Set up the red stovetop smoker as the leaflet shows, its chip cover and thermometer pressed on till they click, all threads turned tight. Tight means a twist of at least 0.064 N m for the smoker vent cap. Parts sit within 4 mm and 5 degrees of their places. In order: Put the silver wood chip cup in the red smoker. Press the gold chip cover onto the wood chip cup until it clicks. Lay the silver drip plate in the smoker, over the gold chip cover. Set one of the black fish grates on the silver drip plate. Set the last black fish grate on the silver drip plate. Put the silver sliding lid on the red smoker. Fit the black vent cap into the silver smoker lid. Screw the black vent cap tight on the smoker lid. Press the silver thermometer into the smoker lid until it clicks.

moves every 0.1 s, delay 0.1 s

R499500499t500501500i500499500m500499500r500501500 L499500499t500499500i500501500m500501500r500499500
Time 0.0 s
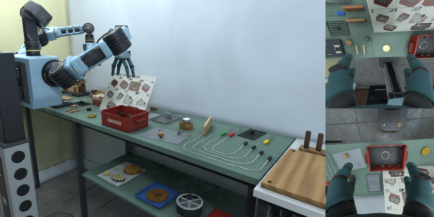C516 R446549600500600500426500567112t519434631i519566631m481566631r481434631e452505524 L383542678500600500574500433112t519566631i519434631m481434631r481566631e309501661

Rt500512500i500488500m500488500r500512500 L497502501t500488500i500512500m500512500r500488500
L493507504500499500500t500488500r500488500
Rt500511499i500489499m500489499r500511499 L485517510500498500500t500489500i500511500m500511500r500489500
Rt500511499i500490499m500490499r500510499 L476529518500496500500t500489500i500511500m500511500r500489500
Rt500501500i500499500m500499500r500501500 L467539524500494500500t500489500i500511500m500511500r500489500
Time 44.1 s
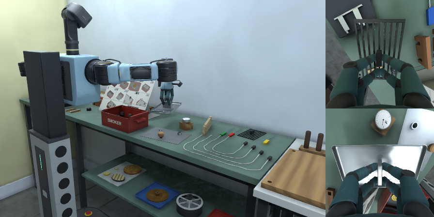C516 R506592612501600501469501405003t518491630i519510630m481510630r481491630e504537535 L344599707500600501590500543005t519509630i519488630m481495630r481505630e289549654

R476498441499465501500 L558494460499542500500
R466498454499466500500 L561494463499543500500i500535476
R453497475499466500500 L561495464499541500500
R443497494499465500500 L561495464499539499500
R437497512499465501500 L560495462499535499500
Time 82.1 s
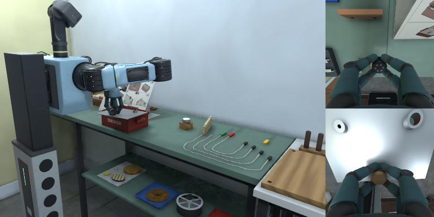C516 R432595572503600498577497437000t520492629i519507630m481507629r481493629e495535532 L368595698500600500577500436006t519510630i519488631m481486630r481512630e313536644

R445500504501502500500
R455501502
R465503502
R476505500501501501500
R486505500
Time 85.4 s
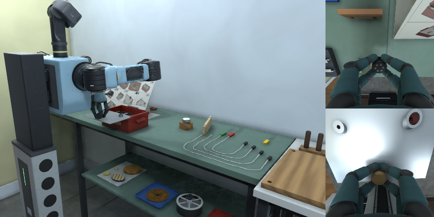C516 R417603580500600501573501432000t520492629i519506630m481507629r481493629e486538548 L368595698500600500577500436006t519510630i519488631m481486630r481512630e313536644

R526498532
R527498533
R527498532
R525498529
R522498526
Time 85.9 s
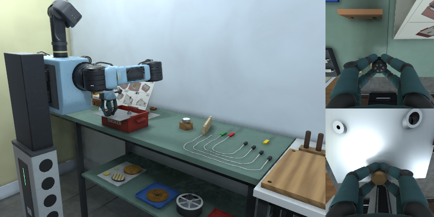C516 R429602594500600501573501432000t520492629i519506630m481507629r481493629e488539546 L368595698500600500577500436006t519510630i519488631m481486630r481512630e313536644

R518498521
R514498516
R510498511
R507498508
hold
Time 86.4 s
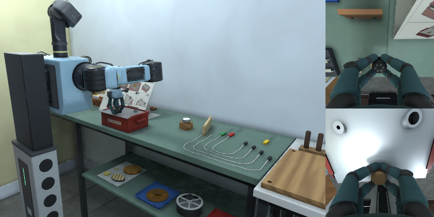C516 R435602602500600501573501432000t520492629i519506630m481507629r481493629e488539546 L368595698500600500577500436006t519510630i519488631m481486630r481512630e313536644

hold
hold
hold
R501500499t499506497i500485492m500487493r500515492 L505499493500498500500
R501498499t499492501i500503499m500504500r500498499 L511498486500495500500
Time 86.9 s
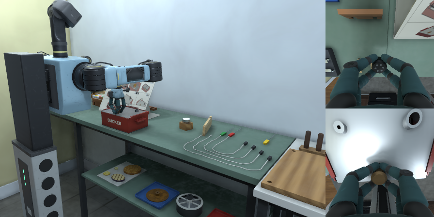C516 R436602603500600502573501432000t520492629i519506630m481506629r481493629e487539546 L368595698500600500577500436006t519510630i519488631m481486630r481512630e313536644

R500492498t499475503i500524502m500524502r500477502 L522497474500488500500
R501484498t499471502i500531501m500531502r500470502 L531497463500482500500e505493502
R505477498t499477501i500531500m500530501r500469501 L540497454500475500500e508493504
R512474497t500490500i500516500m500516500r500484500 L544496449500469500500t499493497i501512495m501510496r501488495
R529476497t500497500i500505500m500506500r500495500 L545496447500463500500t499492496i501513494m501511495r500486494
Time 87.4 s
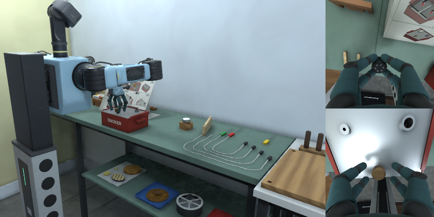C516 R437598603501600502573501432057t519463631i519536631m481536631r481463631e488537546 L379594686500600500589500454006t519510630i519488631m481486630r481512630e313535645

R546481496 L545496447500458500500i500515494m500513495r500485494
R561488495m500499500r500501500 L543496450499454500500
R569493494m500499500 L540497453499452500500e524489509
R572497493 L537497457499451499500e525487508
R572498493 L535497459500451499500e528489508
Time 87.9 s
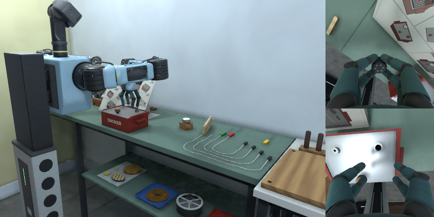C516 R457591602500600502573501432060t519462631i519538631m481538631r481462631e494535535 L396593666499600500599501512005t519509630i519488631m481486630r481512630e321532648

R572498494 L533497461500451499500e528489507
R572498494 L532497462500451500500
R573498494 L531497463499451500500
R573498494 L531497463499451500500
R572497494e503499490 L532497462499451499500
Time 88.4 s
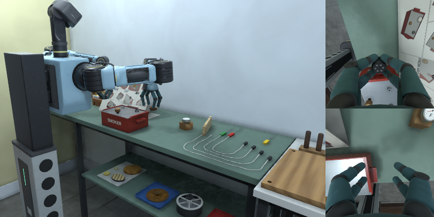C516 R490591599500600502573501432060t519462631i519538631m481538631r481462631e499536522 L410592649499600500564500577005t519509630i519488631m481486630r481512630e335526651

R569497494e501497494 L534497461500452499500
R561497495 L536497459500452499500e544486499
R552498496 L538497456500452500500
R538498497 L541496453500453500500
R526499498 L543497449500455500500
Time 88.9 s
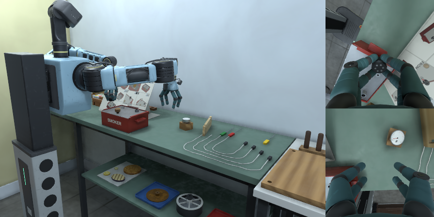C516 R513590597500600502573502432060t519462631i519538631m481538631r481462631e499535520 L423591634499600501509499600005t519509630i519488631m481486630r481512630e348522651

R513499499 L544497448500460499500
L543497449499465499500
L538497454499472499500
L532497461499479499500
L523498472500486499500
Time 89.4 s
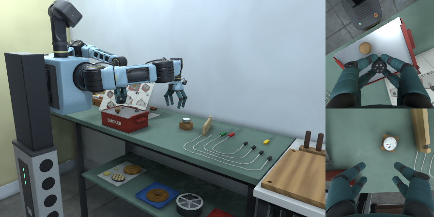C516 R518590597500600502573501432060t519462631i519538631m481538631r481462631e499535521 L440590614499600500459499591005t519509630i519488631m481486630r481512630e371518644

L515498481500491499500
L508499490t499494498i501512495m501511496r501488495
Lt499496498i501509496m501508497r501490496
hold
hold
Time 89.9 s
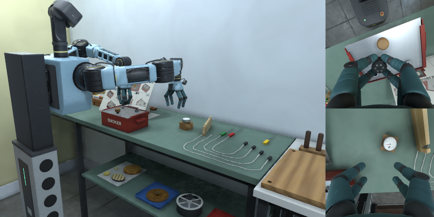C516 R518590597501600502573501432060t519462631i519538631m481538631r481462631e499535521 L446590607499600500450499586006t519510630i519488631m481485630r481512630e379517640

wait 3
L497500501
R498499500
hold
hold
L499499500
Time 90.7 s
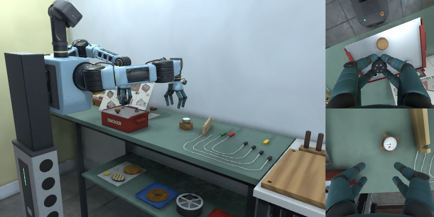C516 R518590597501600502573501432060t519462631i519538631m481538631r481462631e499535521 L445590607499600500450500587006t519510630i519488631m481485630r481512630e379517640

hold
hold
B504498500
B513492500
B525486500
B534481500
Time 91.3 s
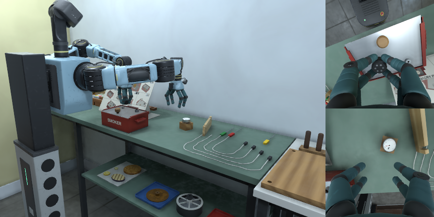C516 R521589598501600502573501432060t519462631i519538631m481538631r481462631e504535523 L449589609500600500450500586006t519510630i519488631m481485630r481512630e384518642

B534481500
B525486500
B511494500
hold
hold
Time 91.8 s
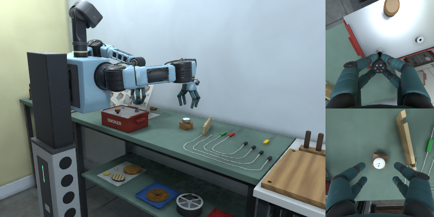C516 R535590602500600502573501432060t519462631i519538631m481538631r481462631e516535526 L463590613499600500450499587006t519510630i519488631m481485630r481512630e395517646

hold
hold
hold
hold
hold
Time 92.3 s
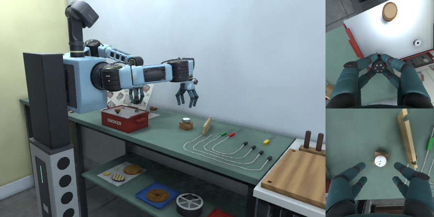C516 R534591602500600502573501432060t519462631i519538631m481538631r481462631e515535526 L462590613499600500450499586006t519510630i519488631m481485630r481512630e395518645

hold
hold
hold
R500501500
R499505500 L500503500500499500500
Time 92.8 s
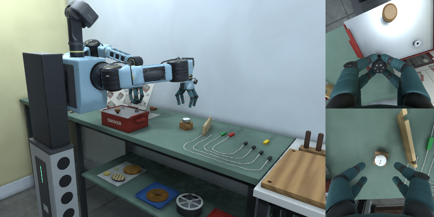C516 R534590602501600502573501432060t519462631i519538631m481538631r481462631e515535526 L462590613499600500450500586006t519510630i519488631m481485630r481512630e395517645

R499511499 L500506499500497500500
R499521499499500500500 L500510499500494500500
R501529499 L500512499500492499500
R501531500 L501514499500492499500t500496499m500509497
R500527500499500500500 L500514499500494499500
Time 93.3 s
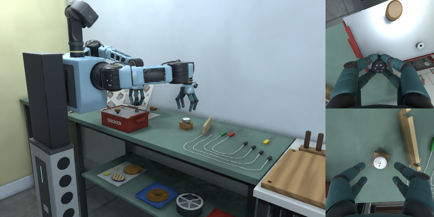C516 R534597602500600501573501432060t519462631i519538631m481538631r481462631e515538527 L462593613500600500444500583006t519510630i519488631m481485630r481512630e396518645

R499520500 L499512500
R499513499 L499509500r500488495
hold
hold
R499500500
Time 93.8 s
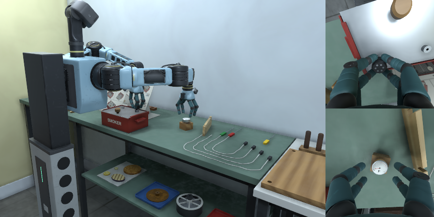C516 R535604602500600500573500432060t519462631i519538631m481538631r481462631e515541528 L463597613500600500441500581006t519510630i519488631m481486630r481513631e397520645

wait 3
L498500499
L498501499
L497502499
L498504499
L498504499
L499505499
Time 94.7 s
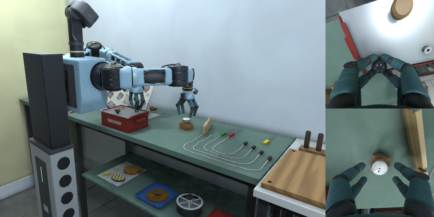C516 R535604602500600501573500432060t519462631i519538631m481538631r481462631e515541528 L462598612500600500441500581006t519510630i519488631m481486630r481513631e397521645

L499505500
L499505500
L499504500
hold
hold
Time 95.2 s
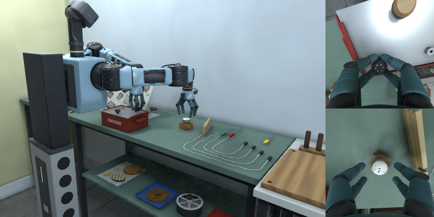C516 R535604602500600501573500432060t519462631i519538631m481538631r481462631e515541528 L462600612500600500441500581006t519510630i519488631m481486630r481513631e397521645

L499500500500503500500i501509497r501488495
L499500500500522500500i501509497r501488495
L499500500500544500500i501509497r501488495
L499500500500562500500r501488495
L499501499500570500500t499495498i501511496m501510496r501486494
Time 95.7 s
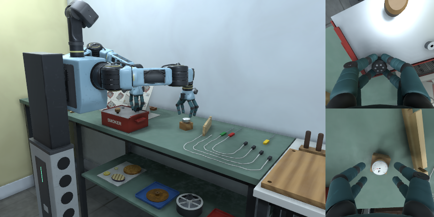C516 R535604602500600501573500432060t519462631i519538631m481538631r481462631e515541528 L462600612500600500465500594006t519510630i519488631m481486630r481513631e397523646

L498501499500572500500t499494498i501512495m501512495r501485493
L498500499500573500500t499493497i501514494m501514494r501483492
L498500499500573500500i501514494m501513494r501484492
L498500499500573500500i501514494m501513494
L498500499500573499500i501514494m501513495r501484493
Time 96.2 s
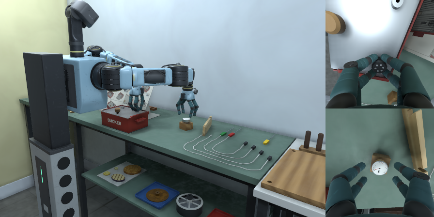C516 R535604602500600501573500432060t519462631i519538631m481538631r481462631e515541528 L462600612500600500561500579005t519509630i519488631m481487630r481512630e397527647

L498500500500573499500
L498500500500573499500
L498500500500573500500
L498501500500573500500
L499500500500573500500
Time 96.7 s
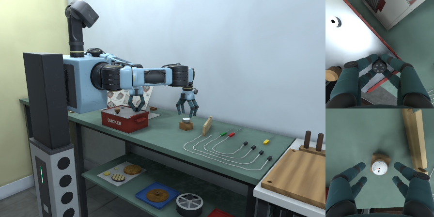C516 R535604602500600501573500432060t519462631i519538631m481538631r481462631e515541528 L462600612500600500599500490005t519509630i519488631m481487630r481512630e396530648

L499500500500572500500
L499500500500572500500
L498501501500573500500
L498501501500573500500
L498500501500573499500
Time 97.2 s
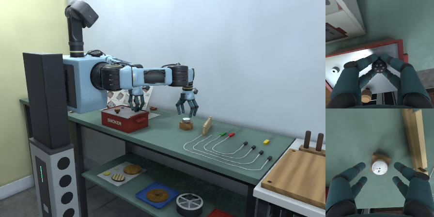C516 R535604602500600501573500432060t519462631i519538631m481538631r481462631e515541528 L462601612500600500553500415005t519509630i519488631m481487630r481512630e396533649

L499500500500573500500
L499500500500573500500
L499500500500573500500
L499501500500573500500
L499501500500573500500i501513494m501512494r501484492
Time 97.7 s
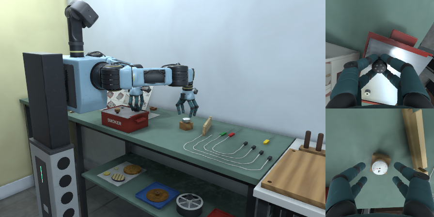C516 R535604602500600501573500432060t519462631i519538631m481538631r481462631e515541528 L462601612500600500446500416005t519509630i519488631m481487630r481512630e396535649

L499500500500572500500i501513494m501512494r501484492
L499500500500572500500i501513494m501512494r501484492
L499500500500572500500i501513495m501512495r501484493
L499500500500569500500i501513495m501512495r501484493
L499500500500551500500i501513494m501512495r501484493
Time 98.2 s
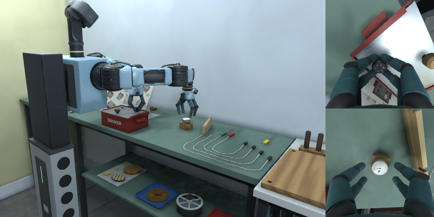C516 R535604602500600501573500432060t519462631i519538631m481538631r481462631e515541528 L462601612500600500400500491005t519509630i519489630m481487629r481512630e396537649

Li501513494m501512495r501484493
Li501513494m501512495r501484493
Lt498495498i501511495m501509496r501486494
Lt499497499i501508497m501507497r501489495
Li501508497m501507497r501489495
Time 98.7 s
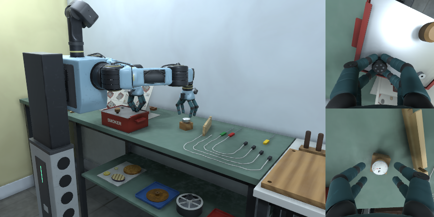C516 R535604602500600501573500432060t519462631i519538631m481538631r481462631e515541528 L462601612500600500406500535005t519509630i519488630m481487630r481512630e396537650

Lt499498500i501504499m501504499r501494498
L500500500500498499500t500499500i500501500m500501500r500499500
L500500500500485499500t500502500i500498500m500498500r500502500
L500500500500465500500t500504500i500496500m500496500r500503500
L500500500500446500500t499509500i500493500m500493500r500506500
L500500500500434500500t499510500i500491500m500491501r500507500
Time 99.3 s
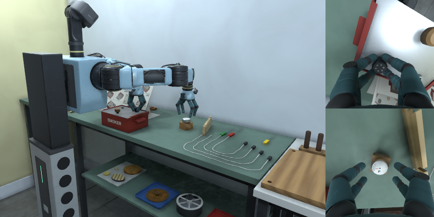C516 R535604602500600501573500432060t519462631i519538631m481538631r481462631e515541528 L462601612500600500401500514011t519513631i519486631m481484630r481516631e396537649

L499499499500429500500t499508500m500495501r500506500e501495499
L499498499500427500500t500503500i500497500m500500501r500502500
L499498499500426500500t500499500
L500498500500426500500t500499500i500501500r500499500
L499499500500426500500
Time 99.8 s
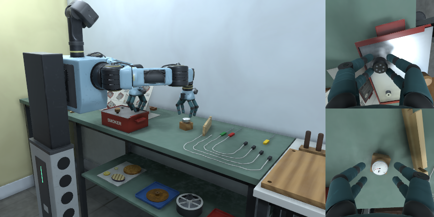C516 R535604602500600501573500432060t519462631i519538631m481538631r481462631e515541528 L463600612500600500434500425026t519521631i519479631m481479631r481521631e396536649

L499499500500426500500
L499499499500426500500
L499499499500426500500
L499500499500426500500
L498500499500426500500e501495499
